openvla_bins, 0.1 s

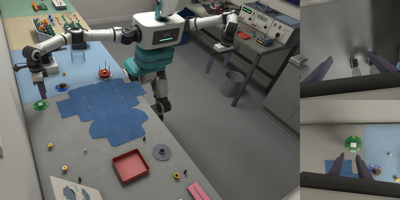R -589 -33 1199, -11 73 68, -36 -67 66, 42. L 406 -193 1327, -12 73 68, -86 27 -44, 128. Base. Camera 948, 11 -73 -68

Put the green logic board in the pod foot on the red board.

128 128 128 128 128 128 84 128 128 128 128 128 128 255 128 128 128
